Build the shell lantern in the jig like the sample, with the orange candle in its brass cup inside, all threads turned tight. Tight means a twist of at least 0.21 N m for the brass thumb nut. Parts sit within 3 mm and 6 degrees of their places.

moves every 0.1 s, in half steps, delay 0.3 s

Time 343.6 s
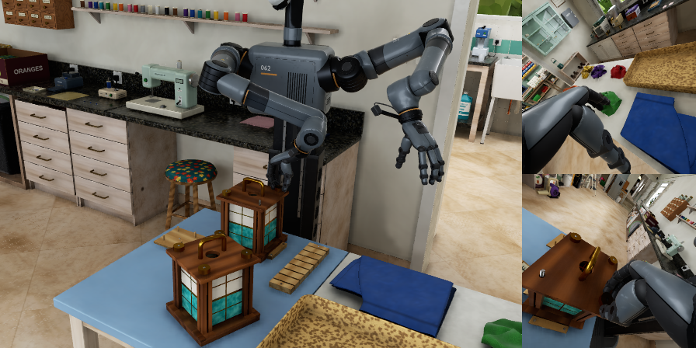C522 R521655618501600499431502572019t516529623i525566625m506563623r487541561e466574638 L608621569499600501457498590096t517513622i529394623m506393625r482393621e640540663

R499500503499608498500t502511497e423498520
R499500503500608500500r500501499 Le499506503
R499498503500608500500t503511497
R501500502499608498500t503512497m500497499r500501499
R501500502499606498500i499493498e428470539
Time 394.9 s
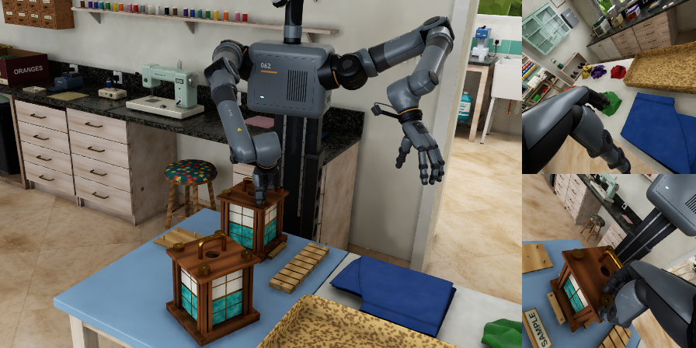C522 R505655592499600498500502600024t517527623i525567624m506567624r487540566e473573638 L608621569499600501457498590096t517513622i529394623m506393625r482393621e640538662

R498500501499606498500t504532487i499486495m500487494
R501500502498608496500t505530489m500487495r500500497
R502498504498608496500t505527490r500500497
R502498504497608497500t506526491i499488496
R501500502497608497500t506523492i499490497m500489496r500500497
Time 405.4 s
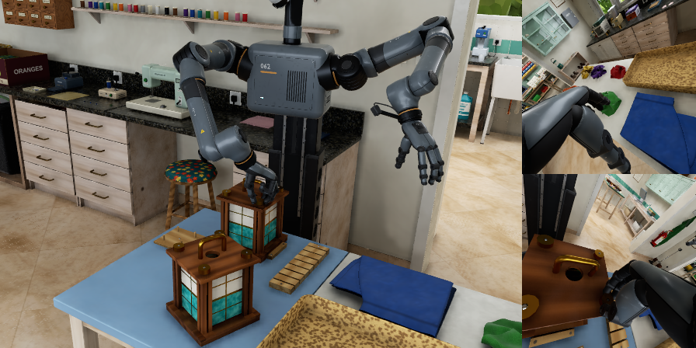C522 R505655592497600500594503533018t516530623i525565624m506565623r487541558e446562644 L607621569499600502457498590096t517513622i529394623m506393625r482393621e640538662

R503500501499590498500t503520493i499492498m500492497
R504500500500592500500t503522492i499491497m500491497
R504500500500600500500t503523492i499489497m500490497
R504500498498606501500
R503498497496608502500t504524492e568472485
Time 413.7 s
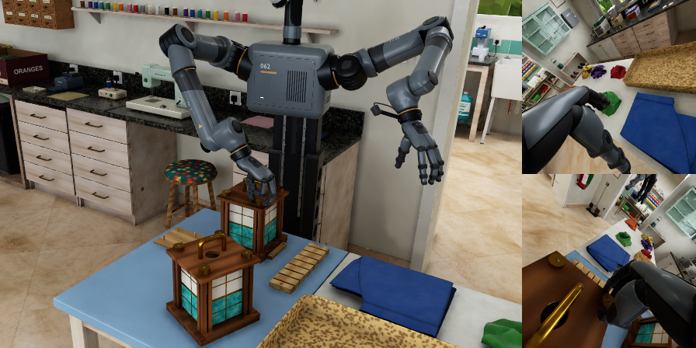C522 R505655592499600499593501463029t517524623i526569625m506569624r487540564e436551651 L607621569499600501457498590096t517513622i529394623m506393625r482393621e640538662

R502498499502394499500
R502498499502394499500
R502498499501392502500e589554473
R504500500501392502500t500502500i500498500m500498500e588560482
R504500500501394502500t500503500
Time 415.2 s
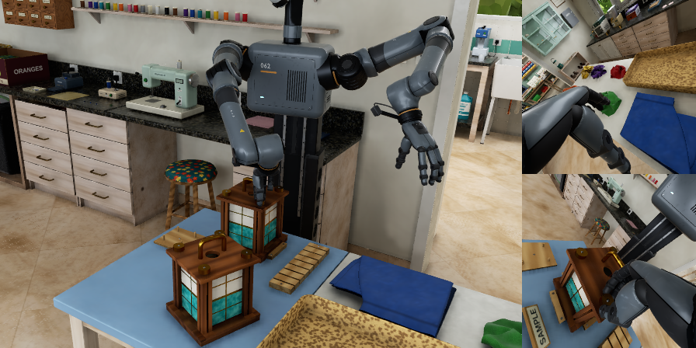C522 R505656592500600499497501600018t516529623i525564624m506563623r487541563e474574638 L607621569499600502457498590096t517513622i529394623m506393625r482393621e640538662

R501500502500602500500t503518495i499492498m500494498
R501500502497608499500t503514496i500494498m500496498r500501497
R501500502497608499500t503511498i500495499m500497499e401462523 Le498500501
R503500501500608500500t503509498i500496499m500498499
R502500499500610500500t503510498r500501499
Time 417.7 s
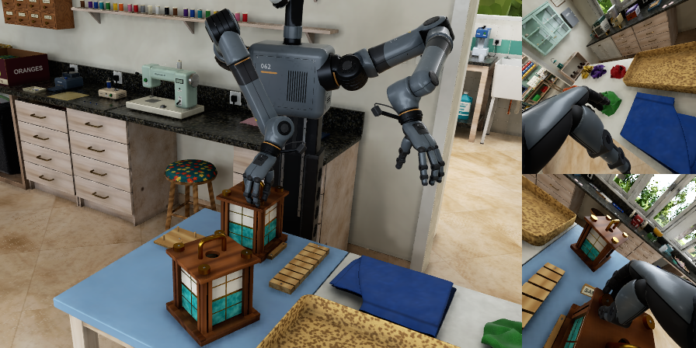C522 R506656592500600503443503418023t517527623i525567625m506565624r486542556e472538645 L608621569499600502457498590096t517513622i529394623m506393625r482393621e640538662

R501502502501386497500t500499500i500502500r500499502
R501502502501386497500t500499500m500502501r500499505
R500498500501388497500r500498506
R497498499501394497500r500499506
R497500497501404497500m500501500r500499505e494536492
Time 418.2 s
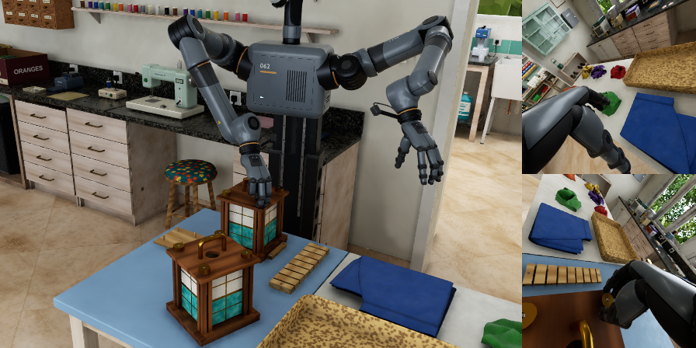C522 R505656592498600503544504410028t517525623i526569625m506568624r487542557e444543649 L607621569499600501457498590096t517513622i529394623m506393625r482393621e640538662

R498500496501404497500r500500504
R499500498502396499500
R504498498502388499500
R505498498502386499500e568562460
R505498498502386499500
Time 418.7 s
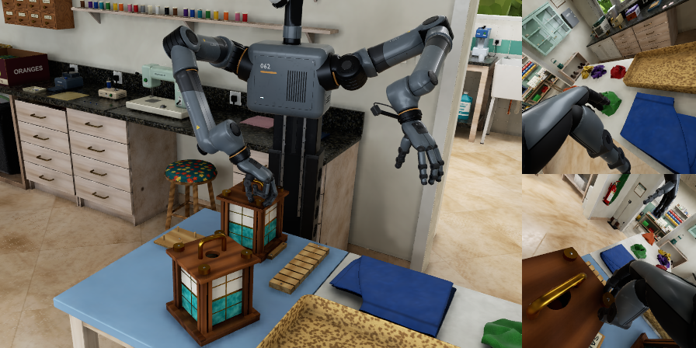C522 R505656592497600500599503488029t517524623i526570625m506570624r487540566e440552649 L607621569499600501457498590096t517513622i529394623m506393625r482393621e640538662

R504498498503386501500e585564470
R505496498503388501500t500502500i500499500m500499500e589568479 Le500500500
R504498498503388501500t501510498i500495499m500495499r500500499
R504498500502418499500t500505500i500495500m500495500r500500501
R507496501500464500500i500496500m500496500
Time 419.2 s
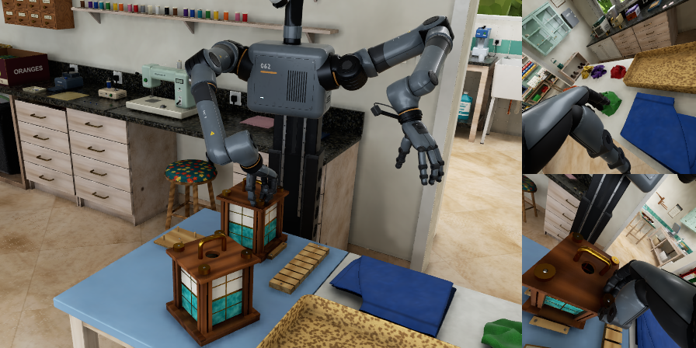C522 R505656592499600498557502582029t517524623i526570625m506570624r487541566e457567640 L607621569499600501457498590096t517513622i529394623m506393625r482393621e640538662

Rt499496501i500497501m500501501r500500501
Ri500496500m500502500
Rt500501500i500499500m500499500
Rt501515497i500494498m500492498r500500498
R504500498t502521494i499492497m500489496r500500497
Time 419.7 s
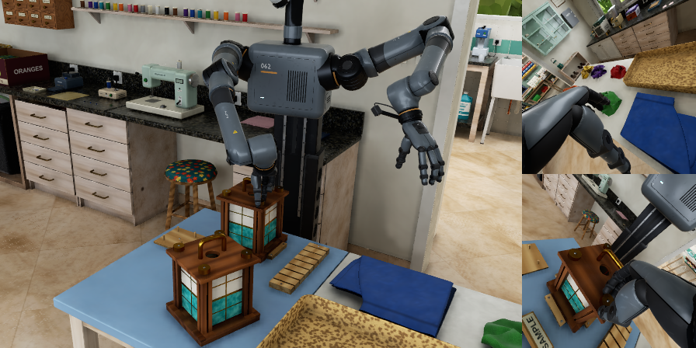C522 R505656592500600499512501599023t517526624i525565625m506566625r487540567e471574638 L607621569499600501457498590096t517513622i529394623m506393625r482393621e640538662

Rt501519494i499491497
Rt501522492i499488496m500490496r500500497
R503498501500504500500t502526490i499486495m500488495r500500497
R503498501500516500500t503530488i499484494m500486494
R503498501500530500500t503533486i499482493m500484493r500500497
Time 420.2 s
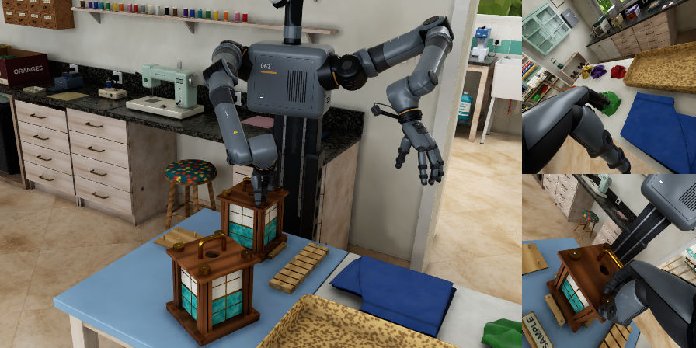C522 R505656592500600499512501599019t518529623i525563624m506564624r487541564e471574638 L607621569499600502457498590096t517513622i529394623m506393625r482393621e640538662

R503498501500536500500t504536483i498481492m500482491
R503498501499536498500r500500497
R504498500499536498500r500501497
R504498500500536500500t504533486i499483494m500484493
R504498500500536500500t505534485i499483493m500483492r500501498
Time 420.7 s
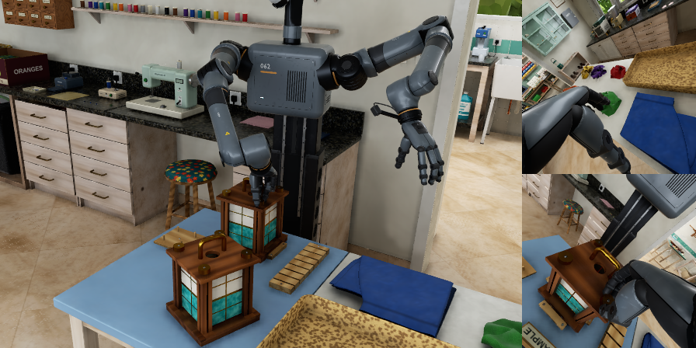C522 R505656592499600499534501594017t517530623i525563624m506564624r487541560e467574638 L607621569499600502457498590096t517513622i529394623m506393625r482393621e640538662

R504498498500536500500t505535484i499482493r500501499
R504498498500536500500t505534484r500501499
R502498499500538500500t504533485i499483493
R502498499497538499500
R504498498497536499500
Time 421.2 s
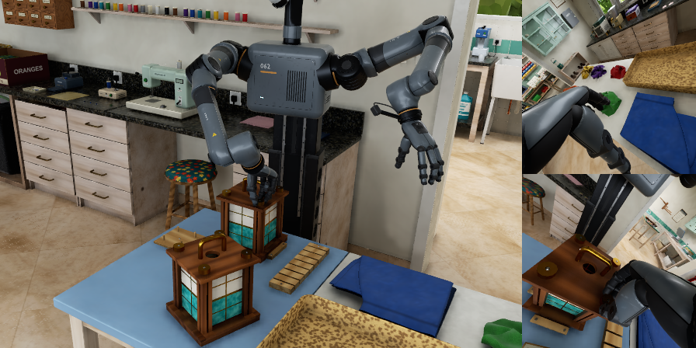C522 R505656592498600500563501577017t517530623i525563624m506564624r487542557e458571640 L607621569499600501457498590096t517513622i529394623m506393625r482393621e640538662

R504498498500536500500t504532486i499484494m500484493
R502498499500536500500
R501498497500536500500
R503498497500536500500
R501498497498536501500t504530488i499485495m500485494
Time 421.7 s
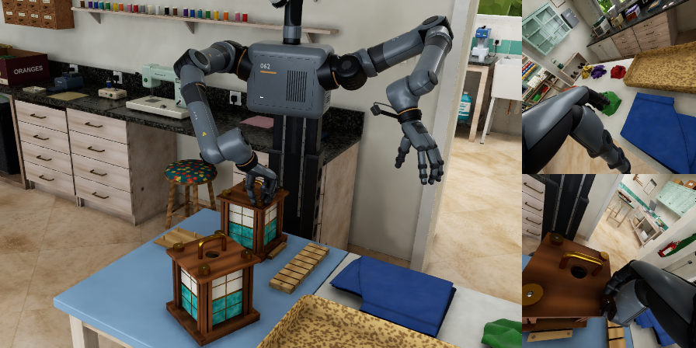C522 R505656592498600500586502551017t516530623i525562624m506564624r486543556e449568642 L607621569499600501457498590096t517513622i529394623m506393625r482393621e640538662

R501498497498536501500t505533486i499484494m500484493
R501500497500536500500
R501500497500534500500
R501498497498526501500t506532486i499485494
R500498496498518501500
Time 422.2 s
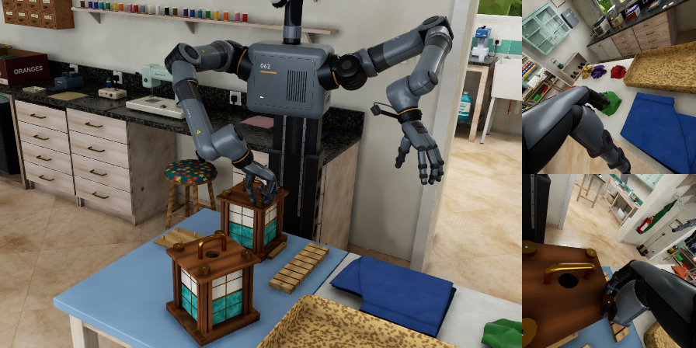C522 R505656592498600501598502519017t515529623i525562624m506564624r486543556e441565646 L607621569499600501457498590096t517513622i529394623m506393625r482393621e640538662

R500500496500514500500
R500498496500514500500t508532487i499486495
R500498496500514500500
R500500496498512501500
R498498496498512501500
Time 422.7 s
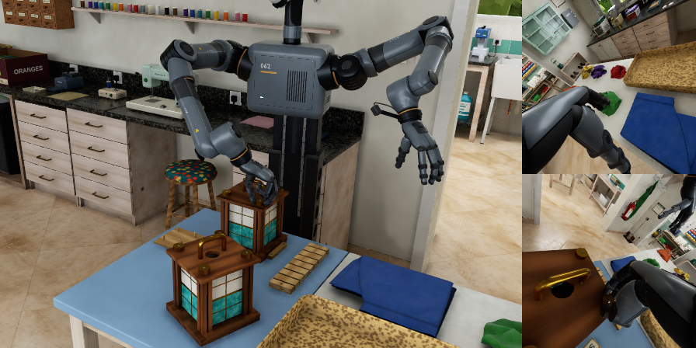C522 R505655592498600501600502500017t514529623i525561624m506565624r486543556e437562648 L607621569499600501457498590096t517513622i529394623m506393625r482393621e640538662

R498498496500514500500
R500500500500498500500
R500500500
hold
hold
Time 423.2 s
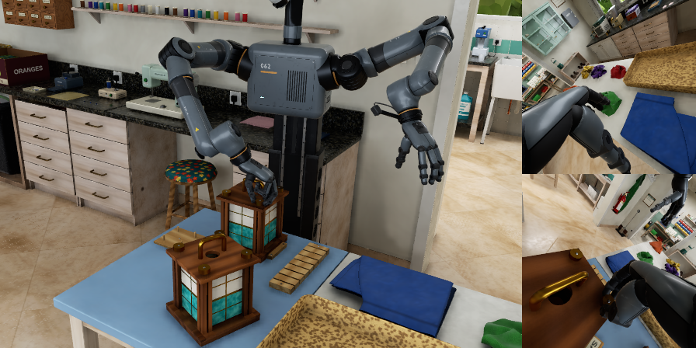C522 R505655592498600501599502490017t515529623i525561624m506565624r486543556e436561649 L607621569499600501457498590096t517513622i529394623m506393625r482393621e640538662

hold
R499500498500510500500
R499500498500518500500
R500500500500522500500t508531487
R499500498500522500500
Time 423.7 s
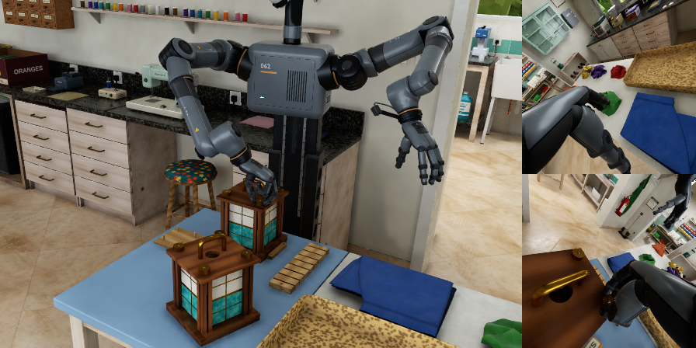C522 R505655592498600501600502493017t516529623i525561624m506564624r486543556e436561649 L607621569499600501457498590096t517513622i529394623m506393625r482393621e640538662

R499500498500522500500
R499500498500522500500
R499500498500514500500
hold
hold
